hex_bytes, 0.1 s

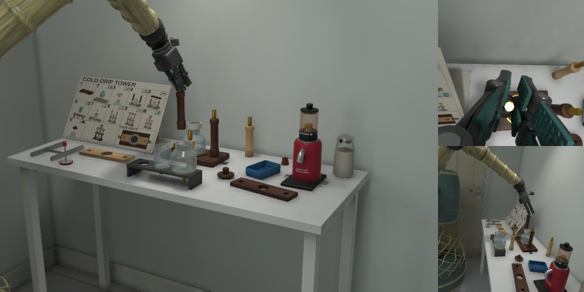R -129 373 1937, 39 84 38, 70 -1 -71, 12. Camera 631, 0 30 96, 100 0 0

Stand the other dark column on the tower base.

7837E985080780C7F5FFF
